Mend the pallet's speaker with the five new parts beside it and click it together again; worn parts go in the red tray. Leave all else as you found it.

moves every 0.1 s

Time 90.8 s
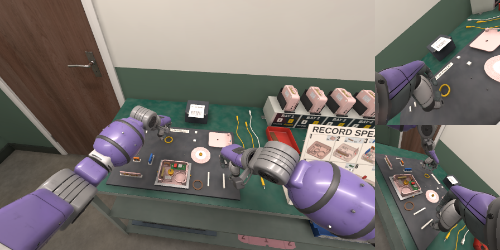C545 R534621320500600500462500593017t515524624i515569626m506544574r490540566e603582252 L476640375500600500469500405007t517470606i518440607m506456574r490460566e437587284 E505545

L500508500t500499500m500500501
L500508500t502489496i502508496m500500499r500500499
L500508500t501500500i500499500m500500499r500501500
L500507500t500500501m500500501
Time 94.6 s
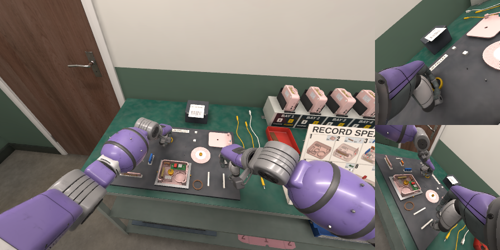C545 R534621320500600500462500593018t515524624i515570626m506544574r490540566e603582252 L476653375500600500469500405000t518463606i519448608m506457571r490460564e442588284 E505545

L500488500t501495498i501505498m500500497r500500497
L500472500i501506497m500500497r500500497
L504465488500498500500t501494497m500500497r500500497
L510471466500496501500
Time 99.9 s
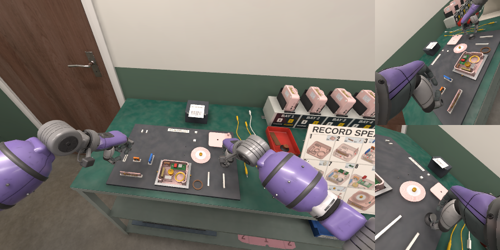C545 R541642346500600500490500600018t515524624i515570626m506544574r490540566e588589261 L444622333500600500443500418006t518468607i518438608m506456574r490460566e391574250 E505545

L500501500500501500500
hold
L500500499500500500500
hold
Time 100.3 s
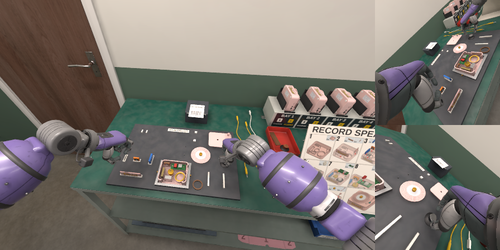C545 R541642346500600500490500600018t515524624i515570626m506544574r490540566e588589261 L443622333500600500442500418006t518468607i518438608m506456574r490460566e390573250 E505545

hold
R500505500500501500500
R500510501
R500513500501501499500
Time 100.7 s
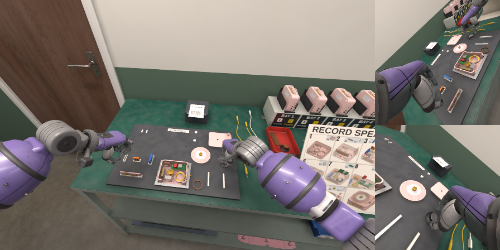C545 R541644346500600500491500600018t515524624i515570626m506544574r490540566e587590260 L443622333500600500443500418006t518468607i518438608m506456574r490460566e390573250 E505545

R500511500
R500507500
hold
hold
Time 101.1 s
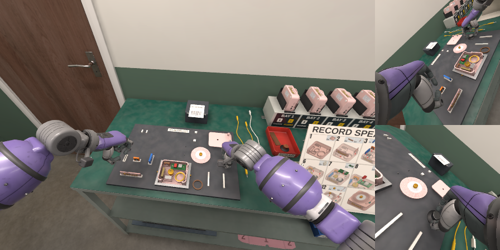C545 R541647346501600501492499600018t515524624i515570626m506544574r490540566e586591260 L443622333500600500443500418006t518468607i518438608m506456574r490460566e390573250 E505545

hold
Rt500506500i500494500
hold
Rt500505500i500493500
Rt500504500i501493500
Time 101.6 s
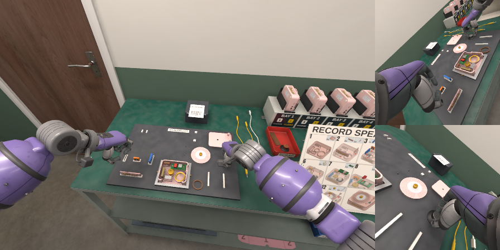C545 R541647346501600501492499600010t515529625i515564626m506544574r490540566e586591260 L443622333500600500443500418006t518468607i518438608m506456574r490460566e390573250 E505545

Rt500502499i500496499
Rt501509498i502490497m500500498r500500498
Rt501515495i502485494m500500497r500500497
Rt502518494i503484494m500500497r500500497
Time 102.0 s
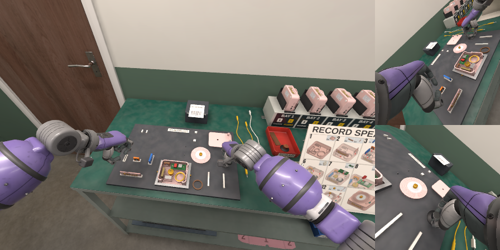C545 R541647346501600501492499600008t515530624i515561625m506544572r490540564e586591260 L443622333500600500443500418006t518468607i518438608m506456574r490460566e390573250 E505545

R500499500t502519494i503484494m500500497r500500497
R500498500m500500497r500500497
R500488500i502483494m500500497r500500497e506495503
R500473500m500500497r500500497e509491505
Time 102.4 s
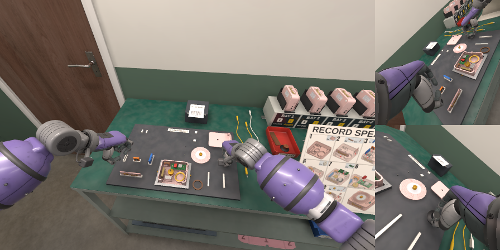C545 R541644346501600501492499600008t514530624i516561625m506544568r490540560e587590260 L443622333500600500443500418006t518468607i518438608m506456574r490460566e390573250 E505545

R488467496e503494506
R467471489m500500497r500501497e490502507
R448482482e476511508
R438491479t503518495m500500497e466515507
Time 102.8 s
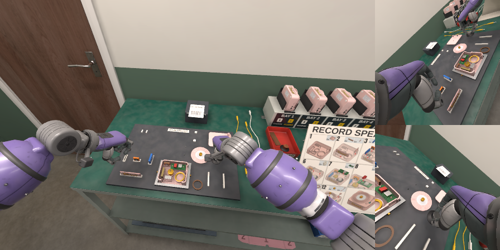C545 R527634341501600501492499600008t514530624i515561625m507544565r490541557e584590263 L443622333500600500443500418006t518468607i518438608m506456574r490460566e390573250 E505545

R435498477r500501499e459516506
R435500477e456514506
R438503478m500501499r500502499e456512504 L500501500
R445508481e459510501
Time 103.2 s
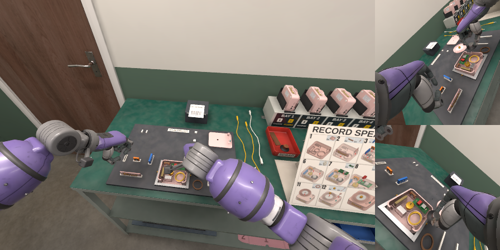C545 R501634332501600501492499600008t515530624i515561625m507545563r490543556e567596265 L443622333500600500443500418006t518468607i518438608m506456574r490460566e390573250 E505545

R463516487e471507498
R481524493500500500500e485506495
R496522499e496504495
R501513500e500502497
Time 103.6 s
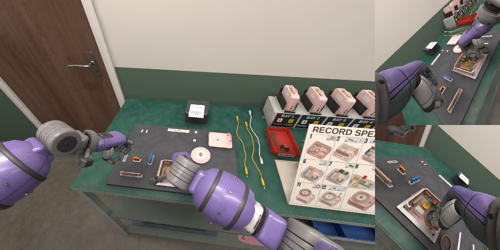C545 R494643329501600500492500600008t515530624i515561625m507545563r490544555e559599263 L443622333500600500443500418006t518468607i518438608m506456574r490460566e390573250 E505545

R501503500
hold
hold
R500501501
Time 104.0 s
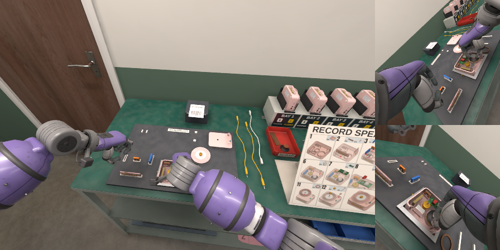C545 R494643329501600501492499600008t515530624i515561625m507545563r490544555e559599263 L443622333500600500443500418006t518468607i518438608m506456574r490460566e390573250 E505545

R501503501499500501500
R501504501
R501504500
R500504500
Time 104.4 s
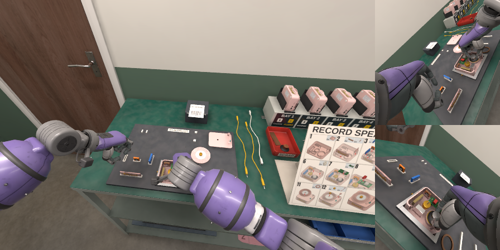C545 R494644329500600500492500600008t515530624i515562625m507545563r490544555e559599263 L443622333500600500443500418006t518468607i518438608m506456574r490460566e390573250 E505545

R500504500
R500500500
hold
hold
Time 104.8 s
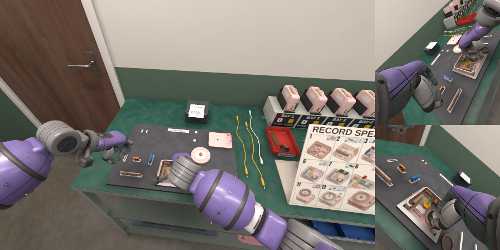C545 R494644329500600500492500600008t515530624i515561625m507545563r490544555e559599263 L443622333500600500443500418006t518468607i518438608m506456574r490460566e390574250 E505545

hold
hold
hold
R501499500
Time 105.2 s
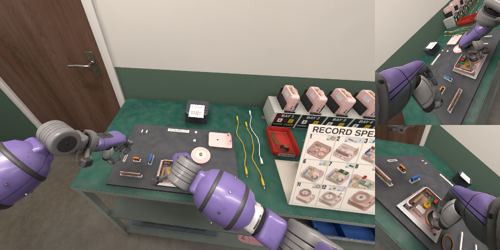C545 R494644329500600500492500600008t515530624i515561625m507545563r490544555e559599263 L443622333500600500443500418006t518468607i518438608m506456574r490460566e390573250 E505545

R501498500
hold
hold
hold
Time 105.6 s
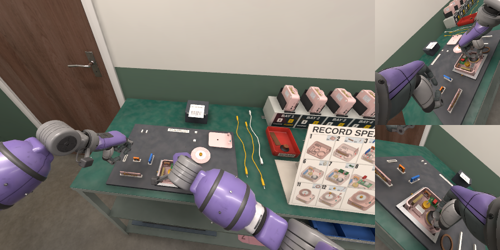C545 R494643329500600500492500600008t515530624i515561625m507545563r490544555e560599263 L443622333500600500443500418006t518468607i518438608m506456574r490460566e390573250 E505545

R500501500500500504500
R501502500500500511500
R502503500500500513500
R502502500
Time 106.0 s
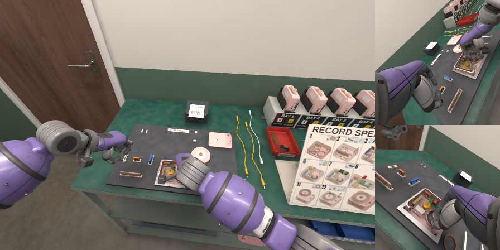C545 R494644329487599500492499600008t515530624i515561625m507545563r490544555e563600260 L443622333500600500443500418006t518468607i518438608m506456574r490460566e390573250 E505545

R500502500
R499502500
hold
R500502500
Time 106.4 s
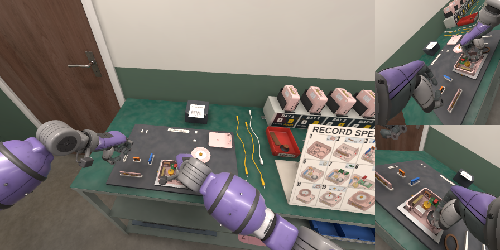C545 R494645329487599500492499600008t515530624i515561625m507545563r490544555e564600260 L443622333500600500443500418006t518468607i518438608m506456574r490460566e390573250 E505545

hold
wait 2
Lt500501501i499499502
Lt501507509i498491511
Lt500523517i497474517
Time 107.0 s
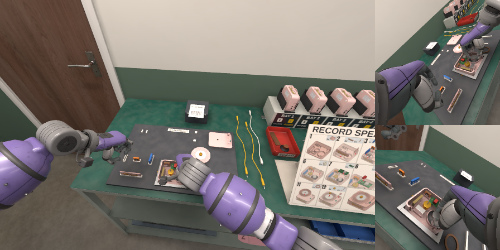C545 R494645329487599500492499600008t515530624i515561625m507545563r490544555e563600260 L443622333500600500443500418010t518470610i517435613m506456574r490460566e390573250 E505545

Lt499534515i498466513
Lt500534506i500472504
Lt498520500i501484498
Lt498510498
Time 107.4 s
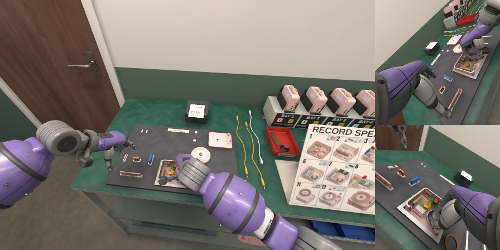C545 R494645329487599500492499600008t515530624i515562625m507545563r490544555e563600260 L443622333500600500443500418067t517509624i515398625m506456574r490460566e390573250 E505545

Rt502518494i502484495 Li500497499
hold
Rt502514496i502488496 Lt499493501i499509502
Rt501504499i501496499 Lt500487502i500515502
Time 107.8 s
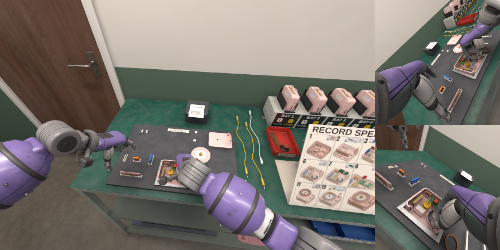C545 R494645329487599500492499600008t515531624i515562626m507545563r490544555e563600260 L443622333500600500443500418064t515508624i515400625m506456574r490460566e390573250 E505545

Rt500499500i500500499 Lt500484501i500516501
Rt500498500i500501500 Lt500487500i500511500
Rt500498500i500501500 Lt500490500i500511500
Rt500497500i500502500 Lt500489500i500512500
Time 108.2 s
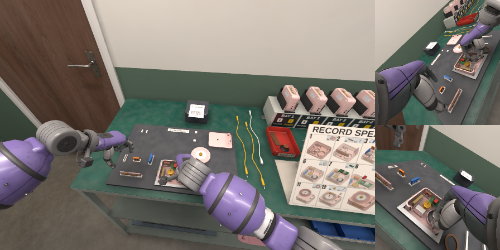C545 R494645329487599500492499600011t515529624i515564626m507545563r490544555e564600260 L443622333500600500443500418039t515491625i515418626m506456574r490460566e390573250 E505545

Rt500494500i500505500m500500502r500499502 Lt500487500i500511500
Rm500500504r500498506 Li500512500
Rt499494500m500500506r500497506 Lt500491500i500511500
Rt499494501m500500506r500498506 Lt500491500i500506500
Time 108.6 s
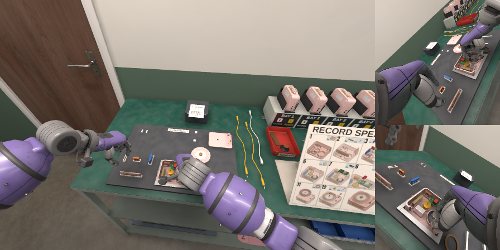C545 R494645329487599500492499600014t516528623i515568625m507545568r490541561e563600260 L443622333500600500443500418019t515478625i515432626m506456574r490460566e390573250 E505545

Rt498493501m500500503r500499505 Lt500500499i500503499
Rm500500502 Lt500495499i501508498m500500498r500500499
Rt498492501i499501500m499500502r500500502 Lt500496500i500501500m500501500r501500500
Lt500497500i500501500
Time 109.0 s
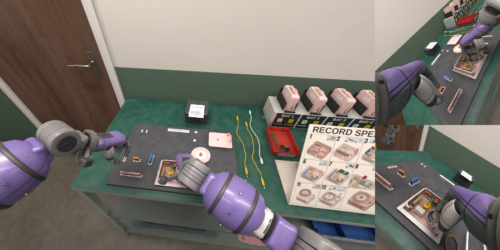C545 R494645329487599500492499600015t516527624i515568625m506544571r490540566e563600260 L443622333500600500443500418011t515473624i516436625m506457574r490460565e390573250 E505545

Rt498491501m500500502 Lt500494499i500505499m500500499r500500498
Lt499500500i500499500m500499500r500500501
Rt498490501 L501500500t500496500i500502500r499500500
Rm500499501 L504501501501498500500t500502501i500496501r500500501
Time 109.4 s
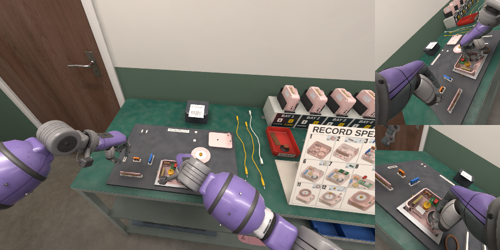C545 R494645329487599500492499600015t516527624i515568625m507544573r490540566e563600260 L444622333500600500443500418009t515470624i516437625m506456573r490460565e391574250 E505545

L509502502503496499500i499497501
Rt498489502i500502500m500499501 L513503502504495498500r500500501
Rt497489502 L515504503505495498500
L517504504506494498500
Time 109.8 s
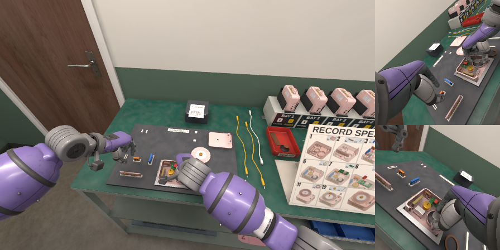C545 R494645330487599500492499600015t515526625i515568625m507543574r490540566e563600260 L449623334502600506449507414011t515472625i515435626m506456574r490460566e393578249 E505545

Rt497488501 L519505504507493498500
R501499498 L521506504507492497500
R501494498 L522506504507491497500
R501480498t497487501i499502501 L523506505508491497500
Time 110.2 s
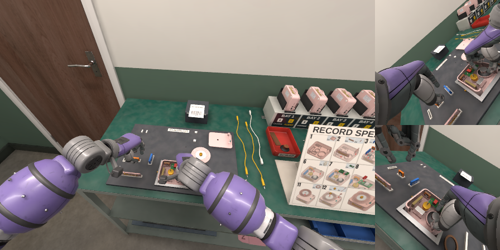C545 R494644329487599500492499600015t515526625i515569625m507543574r490540566e564600259 L456625336505599515458515411011t515472625i515435626m506456574r490460566e401586246 E505545

R504466497500499500500 L524506505508491497500
R521462494500495498500t499494500i500499500 L524507505508491497500
R540466491500491496500t501506499e543486502 L524507505508491497500
R556474488501488495500t502509499e558481495 L524507505508491497500
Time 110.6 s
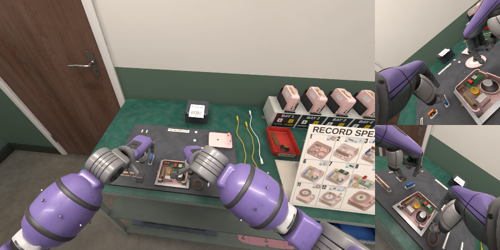C545 R505629327490600500484499599023t513518625i515569626m507543574r490540566e572597261 L467628340506596528472529408011t515472625i515435626m506456574r490460566e413597243 E505545

R562480486501486494500t502508499e563476488 L524507505508491497500
R558485486500487494500e557474484 L522507504507491498500
R552487488500489495500e550472484 L520506504507492498500
R541490491500491496500t500501500 L518507504507492498500
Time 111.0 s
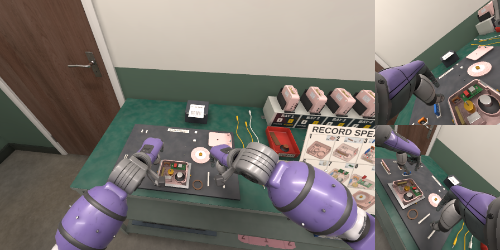C545 R528623322498600500467499594018t515524624i515569626m507543574r490540566e595587256 L476631342506592538484538409011t515472625i515435626m506456574r490460566e429605238 E505545

R531493493500493497500 L516509504506493498500
R517495496 L511511503504495499500
L506512502
L502513501
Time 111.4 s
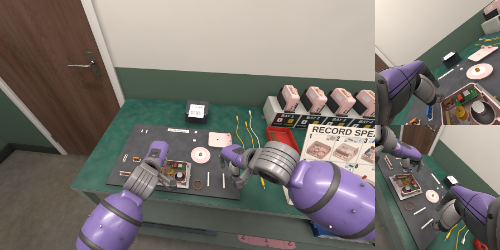C545 R534622320500600500463500593017t515524624i515569626m507543574r490540566e603581252 L480635343505590543490543410011t515472625i515435626m506456574r490460566e439608235 E505545

L501512500
R500501500500499500500 L500511500
L500509500
R500500500500500500500
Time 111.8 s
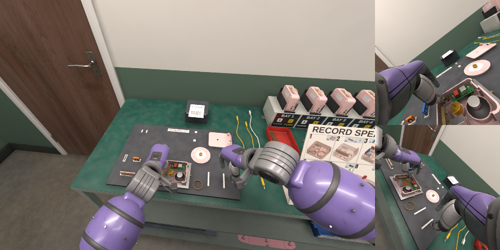C545 R534622320500600500462500592017t515524624i515569626m507543574r490540566e603581252 L480639343505590543490543410011t515472625i515435626m506456574r490460566e441608234 E505545

hold
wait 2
Lt505503500i502503500
Li502505499
Li502505499
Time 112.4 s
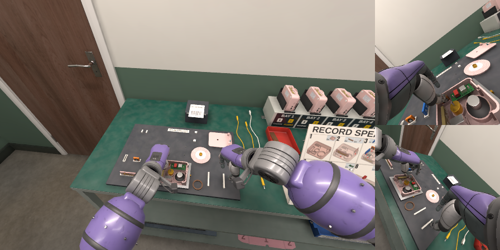C545 R534622320500600500462500593017t515524624i515569626m507543574r490540566e603581252 L480639343505590543490543410012t518473625i516436626m506456574r490460566e441608234 E505545

Li501505499
Li502505498
Li501505498
Li501505498
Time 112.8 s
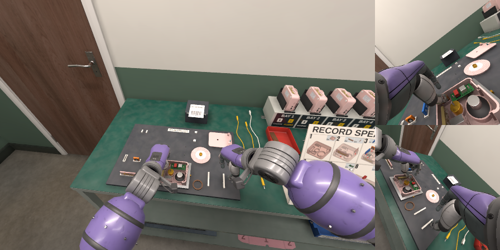C545 R534622320500600500462500593017t515524624i515569626m507543574r490540566e603581252 L480639343505590543490543410010t520475625i519444623m506456574r490460566e441608234 E505545

Li501505498
Li501504499
Li501504499
Li500504499
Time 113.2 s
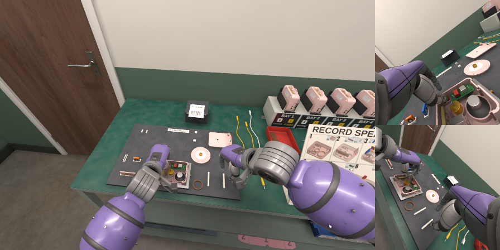C545 R534622320500600500462500593017t515524624i515569626m507543574r490540566e603581252 L480639343505590543490543410007t520475625i520450622m506456574r490460566e441608234 E505545

Li500504498
L500501499
L500506498501500499500i500502499e497500498
L499510496e496499497
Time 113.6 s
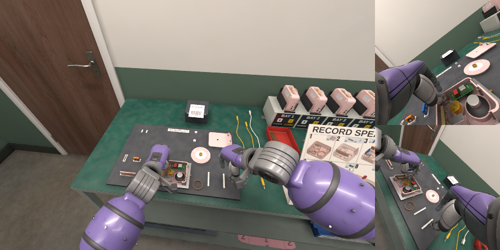C545 R534622320500600500462500593017t515524624i515569626m507543574r490540566e603581252 L480640343505590543490544411005t520475625i520454620m506456574r490460566e440608234 E505545

L499510497e495499499
L500506499e496499501
L500506500e497500502
hold
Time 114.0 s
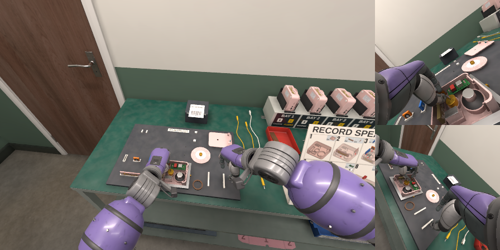C545 R534622320500600500462500593017t515524624i515569626m507543574r490540566e603582252 L480643342505590544490544411005t520475625i520454619m506456574r490460566e439608234 E505545

L500503500
hold
hold
L499503499
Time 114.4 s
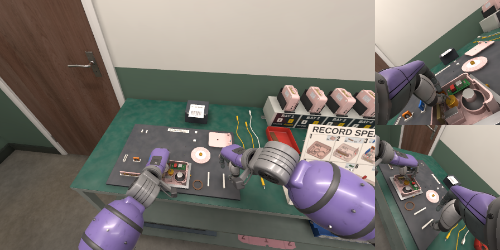C545 R534622320500600500462500593017t515524624i515569626m507543574r490540566e603582252 L480643342506590544490544411004t520475625i520454619m506456574r490460566e439608234 E505545

L499503498
hold
hold
hold
Lt499499501
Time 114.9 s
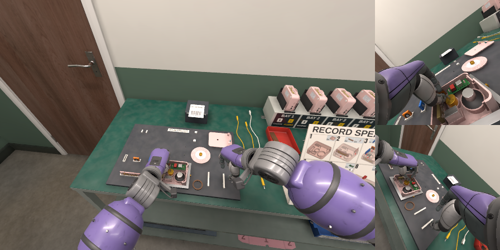C545 R534622320500600500462500593017t515524624i515569626m507543574r490540566e603582252 L480643342506590544490544411005t520475625i520454620m506456574r490460566e438608233 E505545

hold
hold
Lt499499501
Lt499498501
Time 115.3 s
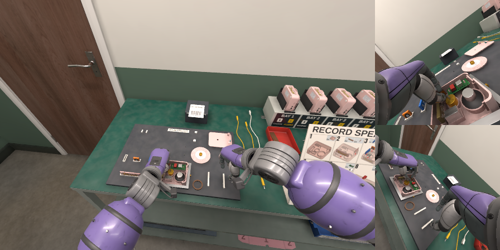C545 R534622320500600500462500593017t515524624i515569626m507543574r490540566e603581252 L480643342506590544490544411004t519474626i520454620m506456574r490460566e438608233 E505545

Lt500497500
Lt500494499
Lt500494499
hold
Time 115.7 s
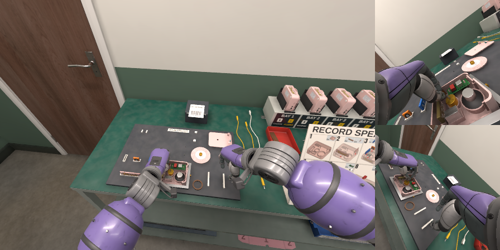C545 R534622320500600500462500593017t515524624i515569626m507543574r490540566e603581252 L480643342506590544490544411000t519468625i520454620m506456574r490460566e438608233 E505545

Lt501496500
Lt501496500
Lt501495499
Lt501494499
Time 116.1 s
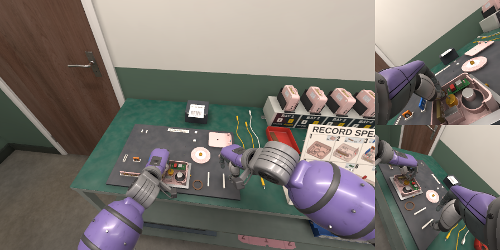C545 R534622320500600500462500593017t515524624i515569626m507543574r490540566e603581252 L480643342506590544490544411000t520465625i520453620m506456574r490460566e438608233 E505545

Lt501494498
Lt501494498i500501499
hold
hold
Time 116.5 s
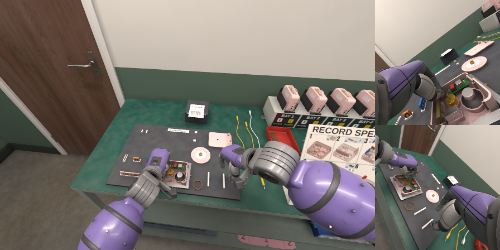C545 R534622320500600500462500593017t515524624i515569626m507543574r490540566e603581252 L480643342506590544490544411000t520463625i520451620m506456574r490460566e438608233 E505545

hold
hold
hold
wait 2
Rt500497500i500503500 L500501499
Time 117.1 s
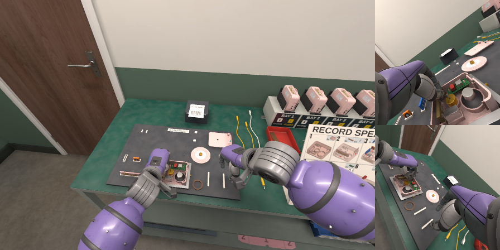C545 R534621320500600500462500593017t515524624i515569626m507543574r490540566e603581252 L480643342506590544490544411000t520463625i520451620m506456574r490460566e438608233 E505545

Rt500494500i500505500
Rt500495500i500505500 L500500499
L499499499t500501500
L499498498t500501500
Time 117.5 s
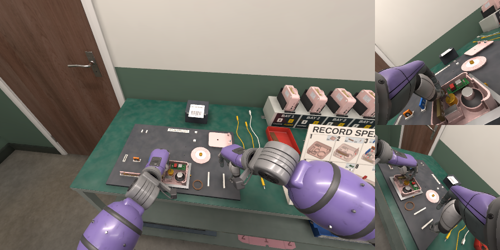C545 R534621320500600500462500593025t515519624i515575626m507543574r490540566e603581252 L480643341505590544490544411000t520463625i519452620m506456574r490460566e438608233 E505545

Lt500499500
Lt500499500
hold
L501495503
L501487508
